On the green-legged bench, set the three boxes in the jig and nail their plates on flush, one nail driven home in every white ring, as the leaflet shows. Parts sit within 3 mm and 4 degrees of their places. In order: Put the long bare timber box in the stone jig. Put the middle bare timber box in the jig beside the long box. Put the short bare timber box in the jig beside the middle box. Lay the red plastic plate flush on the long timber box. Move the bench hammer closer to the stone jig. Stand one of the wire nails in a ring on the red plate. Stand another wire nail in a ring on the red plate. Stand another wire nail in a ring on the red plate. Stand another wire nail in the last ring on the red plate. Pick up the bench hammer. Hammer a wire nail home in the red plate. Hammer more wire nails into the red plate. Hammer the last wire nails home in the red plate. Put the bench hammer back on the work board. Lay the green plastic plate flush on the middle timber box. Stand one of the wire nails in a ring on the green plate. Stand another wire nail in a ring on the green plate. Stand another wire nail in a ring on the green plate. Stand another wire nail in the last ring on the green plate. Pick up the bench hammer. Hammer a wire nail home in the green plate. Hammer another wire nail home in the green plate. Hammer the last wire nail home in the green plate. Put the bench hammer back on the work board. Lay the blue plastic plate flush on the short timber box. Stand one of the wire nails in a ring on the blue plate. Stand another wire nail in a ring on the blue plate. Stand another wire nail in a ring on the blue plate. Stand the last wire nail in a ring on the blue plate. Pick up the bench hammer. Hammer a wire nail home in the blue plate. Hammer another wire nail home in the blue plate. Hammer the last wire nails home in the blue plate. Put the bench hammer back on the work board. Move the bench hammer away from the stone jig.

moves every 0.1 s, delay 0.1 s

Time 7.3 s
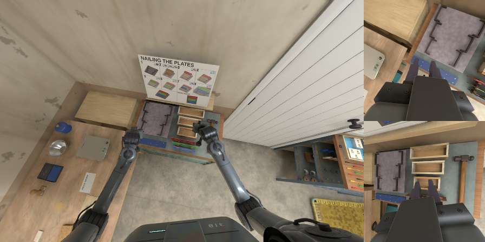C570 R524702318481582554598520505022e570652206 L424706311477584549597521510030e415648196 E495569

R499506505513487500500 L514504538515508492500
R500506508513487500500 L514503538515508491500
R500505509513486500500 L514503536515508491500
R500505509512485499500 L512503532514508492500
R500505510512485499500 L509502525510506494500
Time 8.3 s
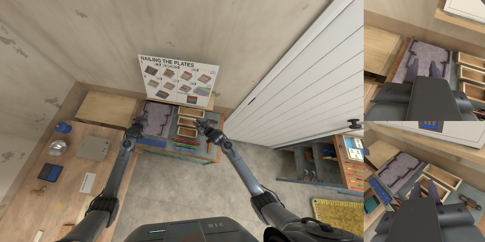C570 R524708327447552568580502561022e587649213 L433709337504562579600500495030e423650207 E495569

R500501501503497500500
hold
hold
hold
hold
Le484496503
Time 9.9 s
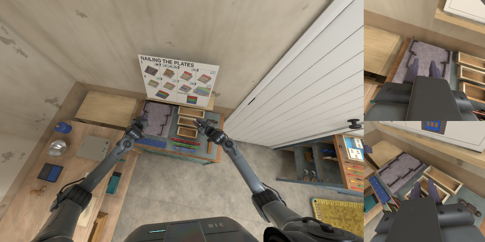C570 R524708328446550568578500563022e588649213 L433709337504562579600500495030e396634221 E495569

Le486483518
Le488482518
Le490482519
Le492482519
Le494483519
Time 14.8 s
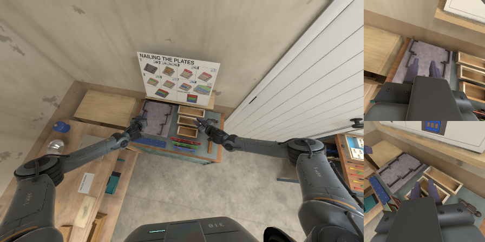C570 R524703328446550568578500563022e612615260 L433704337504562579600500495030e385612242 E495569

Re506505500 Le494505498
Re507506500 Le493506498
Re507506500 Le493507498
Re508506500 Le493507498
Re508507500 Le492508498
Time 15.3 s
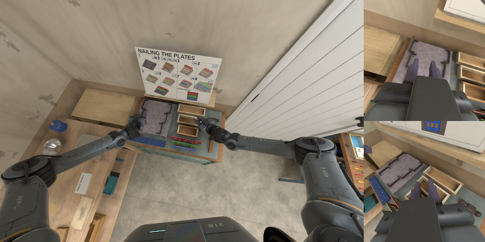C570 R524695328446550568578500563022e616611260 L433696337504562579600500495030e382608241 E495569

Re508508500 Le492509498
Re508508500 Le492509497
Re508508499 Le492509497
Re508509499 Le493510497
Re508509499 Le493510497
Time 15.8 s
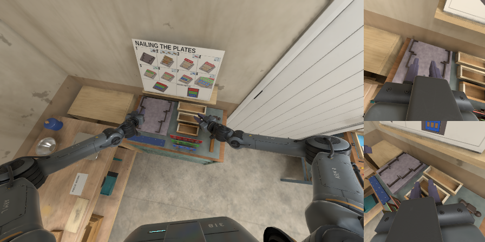C570 R524686328446550568578500563022e619606260 L433687337504562579600500495030e378603240 E495569

Re508509499 Le493510497
Re508509499 Le493510497
Re508510498 Le494511497
Re507510498 Le494511497
Re507509499 Le494511497
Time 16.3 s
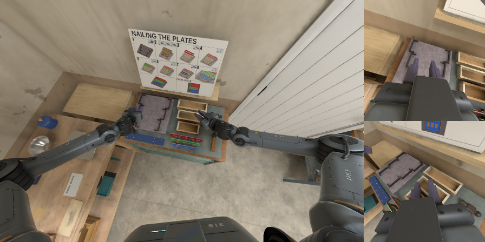C570 R524675328446550567578500563022e624600259 L433676337504562579600500495030e375598238 E495569

Re507510499 Le495512497
Re507510498 Le495512497
Re506510498 Le495511498
Re506510498 Le496511498
Re505509498 Le496511498
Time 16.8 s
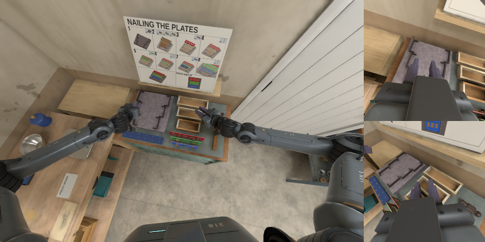C570 R524663328446550567578500563022e628594258 L433664337504562579600500495030e371593236 E495569

Re505509499 Le496511498
Re505510499 Le497512499
R500500500e505511498 Le497512499
Re505510498 Le497512499
Re504510499 Le497512499
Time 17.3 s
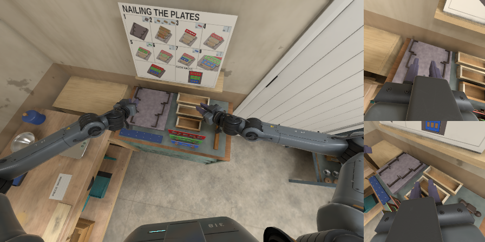C570 R524652328446550568578500563022e630589258 L433653337504562579600500495030e369589236 E495569

Re504510498 Le498512500
Re504510499 Le498511500
Re503510499 Le498512501
Re503511499 Le498513501
Re503511499 Le499513501
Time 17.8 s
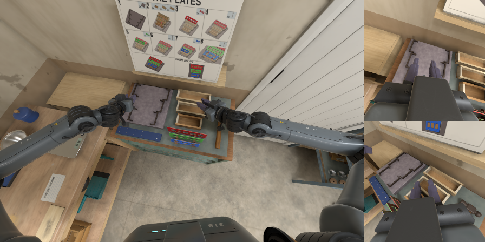C570 R524642328446550568578500563022e632584257 L433643337504562579600500495030e368584236 E495569

Re503511499 Le499512501
Re502510499 Le499511502
Re502510500 Le500511502
Re502509500 L500501500e500511502
Re501508500 Le500509502
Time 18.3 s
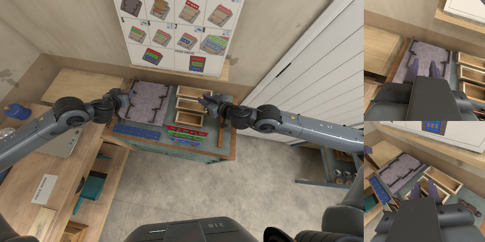C570 R524630328446550568578500563022e634579256 L433631337504562579600500495030e368580236 E495569

R500501500e501507500 Le500508502
Re501506500 Le500507502
Re500506500 Le500506502
Re500505500 Le500505501
Re500504500 Le500505501
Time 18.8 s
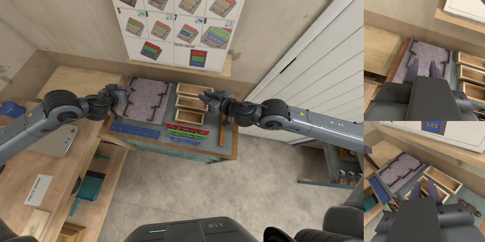C570 R524625328446550568578500563022e634576256 L433626337504562579600500495030e368578237 E495569

Re500503500 L500501500e500504501
Re500503500 Le500503501
hold
hold
hold
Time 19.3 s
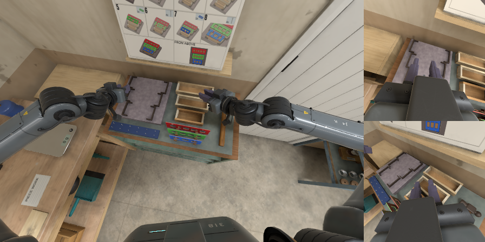C570 R524623328446550568578500563022e634576256 L433624337504562579600500495030e368578237 E495569

hold
E505496
E522481
E543464
E553456
E542465
hold
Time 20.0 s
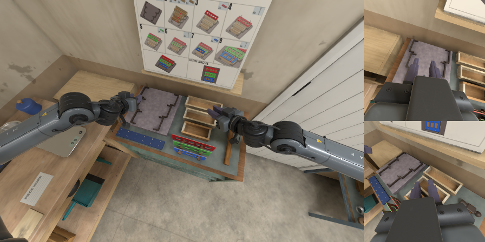C561 R540625320458550576587500549022e636579231 L452627345517562577598500478030e371580258 E505561

hold
hold
hold
hold
hold
L507503503
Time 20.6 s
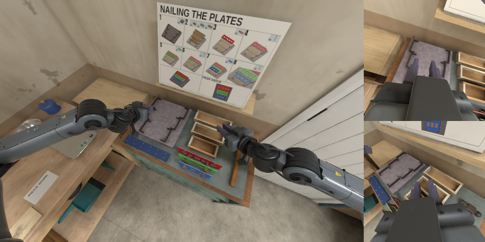C559 R545626317462550578590500544022e636579223 L458627346521562576596500473030e372581264 E508558

L516507505499501500500
L528512509498502500500
L538516512497502501500
L544518513497502501500
L546519513497503501500e540508527
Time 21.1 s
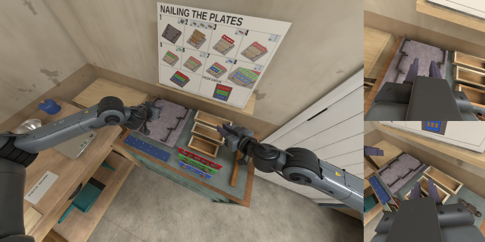C559 R545626317462550578590500544022e636580223 L475634352523565572595500470030e386586275 E508558

L545520513497503501500e541508524
L545518514497503501500e543509521
L546519514497503501500e544506519
L546519514497503501500
L545518513497503501500
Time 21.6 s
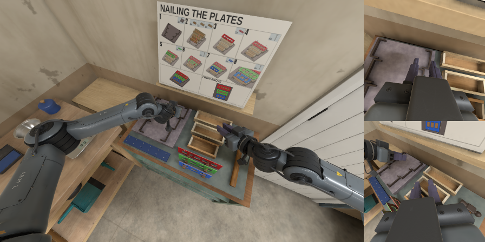C559 R545626317462550578590500544022e636579223 L500645360526570567593500464030e410589287 E508558

L546519513497502501500
L546519514497502501500
L543520513497503501500
L532523510498502501500e539505500
L520526506499501501500e528505498
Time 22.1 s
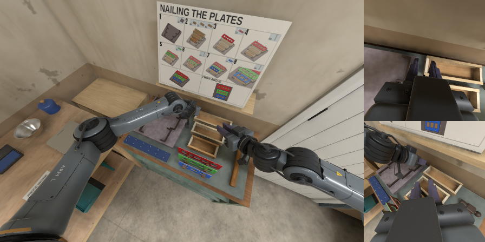C559 R545626317462550578590500544022e636579223 L522655366527574562592500460030e433593290 E508558

L509521503
L502514501
L500507500
hold
hold
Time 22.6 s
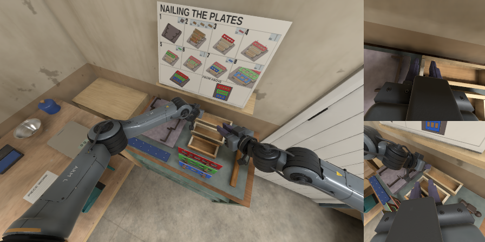C559 R544626317462550578590500544022e636579223 L526663368527574561592500460030e441596289 E508558

hold
hold
L499506500
L499512501500501499500
L499517500
L499519500
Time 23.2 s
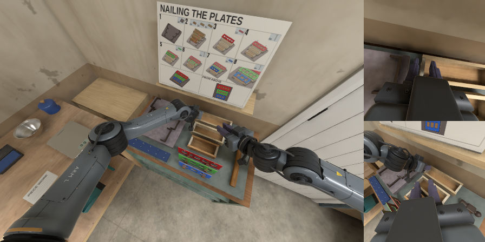C559 R545626317462550578590500544022e636579223 L525668368528574561591499459030e441598289 E508558

L501515500
L501510500
L500505500
hold
L499500500
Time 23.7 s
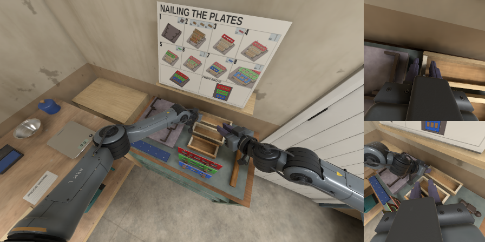C559 R545626317462550578590500544022e636579223 L526673368528574561591499459030e443600288 E508558

L499500500500500500470
hold
hold
hold
hold
hold
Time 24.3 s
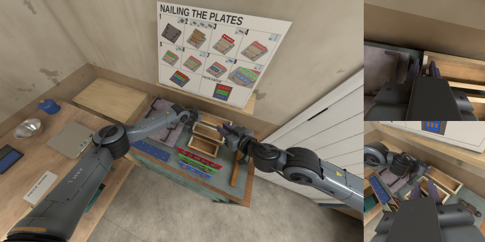C559 R545626317462550578590500544022e636579223 L525673368528574561591499459014e442600288 E508558

hold
hold
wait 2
L500492500
L499482500
L493469501e486485506
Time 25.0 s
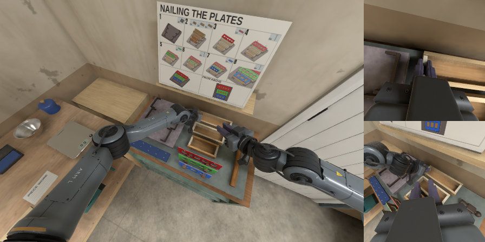C559 R545626317462550578590500544022e636579223 L525670368528574561591500459011e441599288 E508558

L484463500e477481507
L467472501e464486504
L453487504e454493499
L447496511501500498500e453498495
L449498518502500497500e459499493
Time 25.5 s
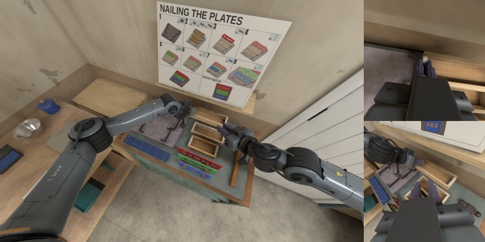C559 R545626317462550578590500544022e636579223 L509657369528574561591500459011e421593289 E508558

L451500522502500497500e466498493
L452500523502500497500e469497492
L451499523502500497500e473498492
L450499523502500497500e475499491
L450500523502500497500e479500492
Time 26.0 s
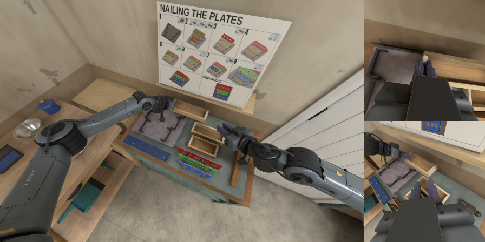C559 R545626317462550578590500544022e636579223 L484657380531570564591497459011e407592285 E508558

L452500522502499497500e483498494
L457501520502499498500
L464503517
L475505512
R500500500 L486503507500500499500
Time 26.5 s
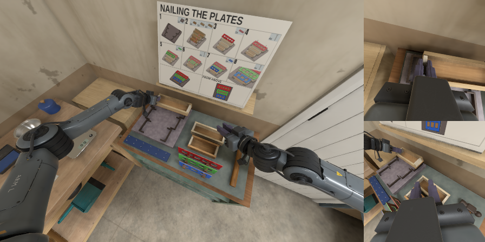C559 R544626317462550578590500544022e636579223 L457659392533567566591496459011e399591282 E508558

L494501503
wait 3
L500500500
hold
hold
L500504500500500499500
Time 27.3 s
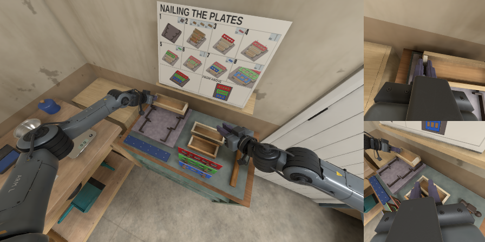C559 R544626317462550578590500544022e636579223 L455659393534567566591495459011e399592282 E508558

L500508500
L500508499500500499500
L500506500
L498503502
L496500502
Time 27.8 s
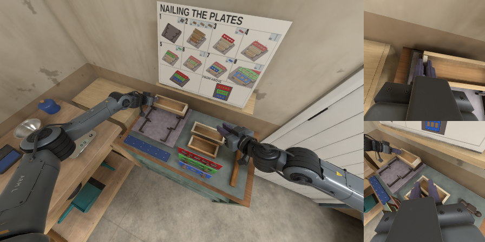C559 R544626317462550578590500544022e636579223 L455663393534567566591495459011e400594282 E508558

L497499501500500501500
L498499501501500502500
L498500500501500502500
L498500500501499502500
L497500498
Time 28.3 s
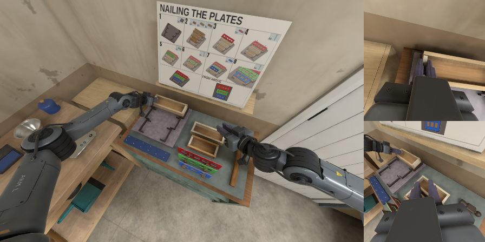C559 R544626317462550578590500544022e636579223 L454663393533567567591497458011e400594282 E508558

L497500496
L498502497498500501500
L499503499495500502500
L500504500493501503500
L500504501494501503500
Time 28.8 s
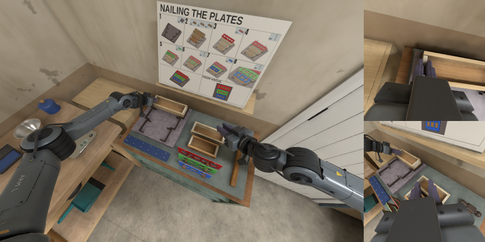C559 R544626317462550578590500544022e636579223 L454664392530570565591498459011e400593282 E508558

L500505501496500502500
L501504501
L501502501
hold
hold
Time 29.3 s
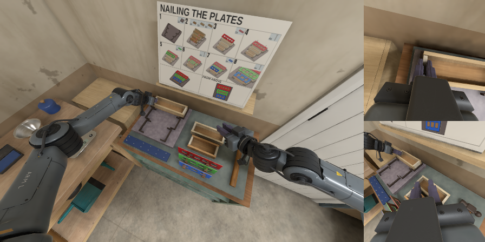C559 R544626317462550578590500544022e636579223 L454666393528574561591499459011e405592285 E508558

L500501500500500500519
hold
hold
hold
hold
hold
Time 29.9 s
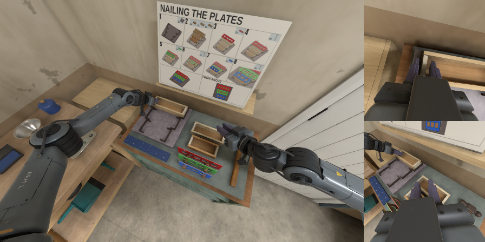C559 R544626317462550578590500544022e636579223 L454666393528574561591499459030e405592285 E508558

L500498501
L500492501
L501484499
L508476494e492487501
L518473487499501501500e492484500
L529482478497500501500e497490501
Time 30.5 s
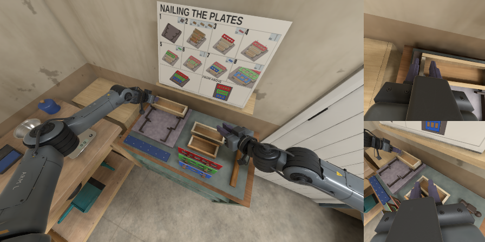C559 R544626317462550578590500544022e636579223 L457658391528574561591499459030e402587285 E508558

L538495471497500501500e502496502
L542501468497500501500e507501503
L543501468497500502500e511502504
L542501469497500502500e514502505
L542501469497501501500e517502506
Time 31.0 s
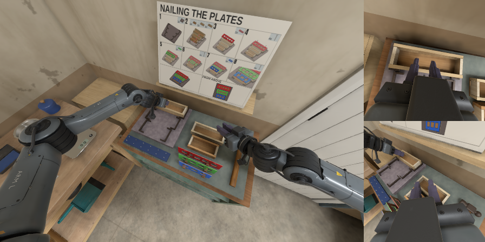C559 R544626317462550578590500544022e636579223 L478655375526578557591500459030e406587286 E508558

L542501468496501501500e519502506
L542501468496500502500e524502507
L542500469497500502500e527502507
L542500469497500501500e529502506
L541501468497500501500e531502505
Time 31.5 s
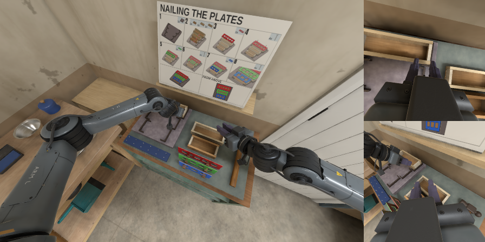C559 R544626317462550578590500544022e636579223 L500655359524582552591499459030e416588289 E508558

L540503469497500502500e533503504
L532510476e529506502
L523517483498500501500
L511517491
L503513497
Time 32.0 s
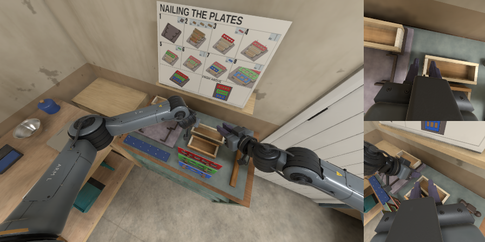C559 R545626317462550578590500544022e636579223 L519659345522585548591500459030e432590291 E508558

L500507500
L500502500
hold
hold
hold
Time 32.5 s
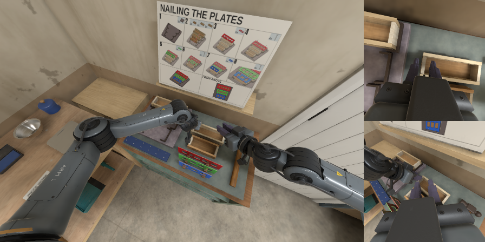C559 R544626317462550578590500544022e636579223 L519663344522585548591500459030e433592290 E508558

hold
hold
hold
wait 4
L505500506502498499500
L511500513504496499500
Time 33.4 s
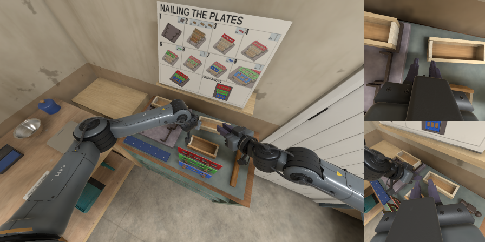C559 R544626317462550578590500544022e636579223 L519663344522585548591500459030e433592290 E508558

L517500519505495498500
L519499523507494497500
L515499518506495498500
L509500511504496499500
L504500505
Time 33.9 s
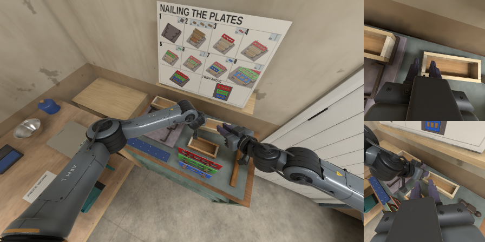C559 R544626317462550578590500544022e636579223 L527663353520579558595500467030e442594290 E508558

hold
hold
hold
hold
L500507500e502499500
L500513501
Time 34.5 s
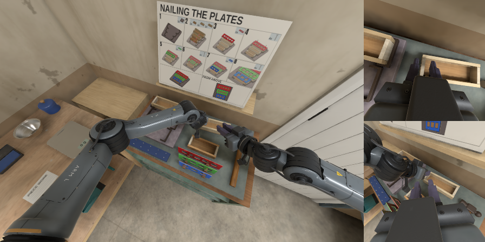C559 R544626317462550578590500544022e636579223 L528663355519578560595500469030e444594290 E508558

L501517501
L500519499
L500516499
L500511500
L500506500
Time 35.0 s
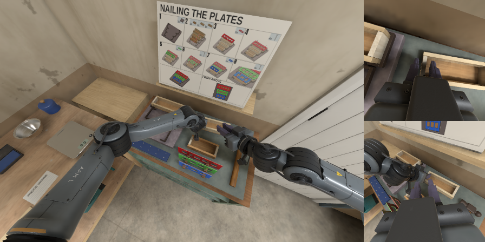C559 R544626317462550578590500544022e636579223 L529672355519578559595500469030e445597288 E508558

hold
hold
L499500500500500500470
hold
hold
hold
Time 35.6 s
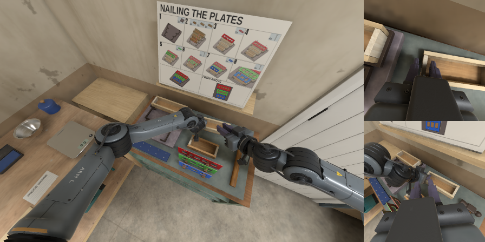C559 R544626317462550578590500544022e636579223 L528673355519578559595500469025e445598288 E508558

hold
hold
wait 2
L500492501
L500483500
L497471498e492486505
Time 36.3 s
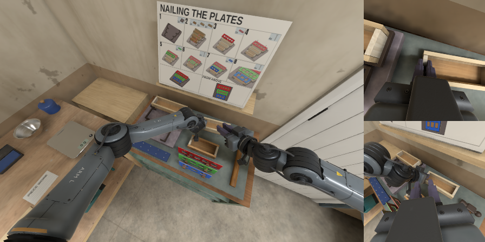C559 R544626317462550578590500544022e636579223 L528672355519578560595500469011e445597288 E508558

L491465493
L479473483
L466488474500500500500
L459495471e453500498
L457496476e453497496
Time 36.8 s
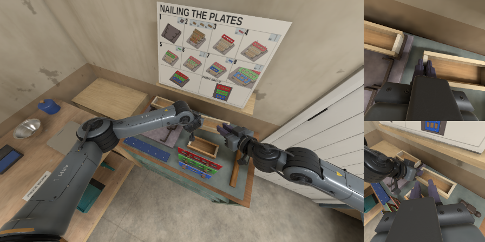C559 R545626317462550578590500544022e636579223 L519658348520578560595500469011e432593290 E508558

L456497494501501499500
L455499511501502498500
L454500519501503498500
L454500522502503498500e456493485
L455500523502502497500e460492484
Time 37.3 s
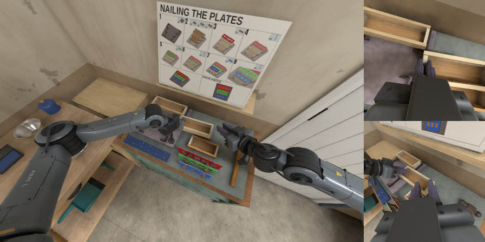C559 R544626317462550578590500544022e636579223 L495657346523576560594499466011e406591285 E508558

L456499523502502497500e464494483
L455499522502503498500e468496482
L455499522502503498500e472495483
L456499523502502497500e476495484
L457500522502502498500e481498486
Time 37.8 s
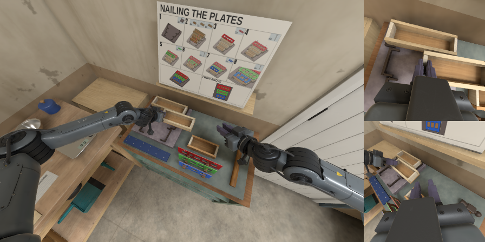C559 R544626317462550578590500544022e636579223 L467657360529573562592497461011e385587274 E508558

L462502519e486499489
L469504515501500499500e490499492
L479504510e494499495
L487503506500500499500
hold
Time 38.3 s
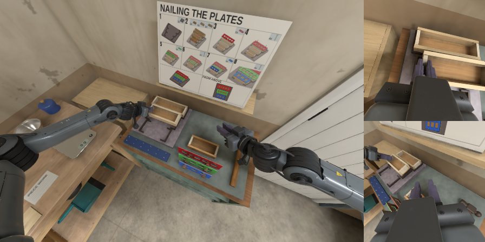C559 R544626317462550578590500544022e636579223 L450659368531571563591496459011e380587270 E508558

hold
L500500500
hold
hold
hold
L500504500
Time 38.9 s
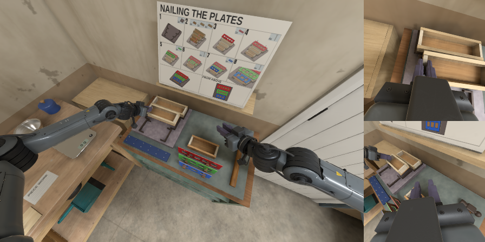C559 R544626317462550578590500544022e636579223 L449659369532571563591496459011e380587270 E508558

L501508500
L501508500
L499506500
L497504501
L496501501
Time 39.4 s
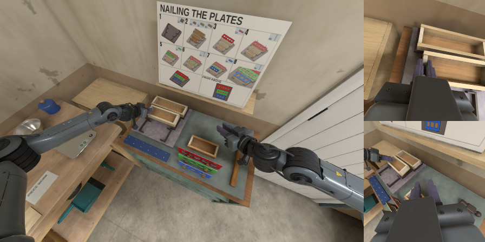C559 R544626317462550578590500544022e636579223 L449663369532571563591496459011e381589270 E508558

L497500501500500501500
L499500501501500502500
L499500500501500502500
L499500500501500502500
L498500498
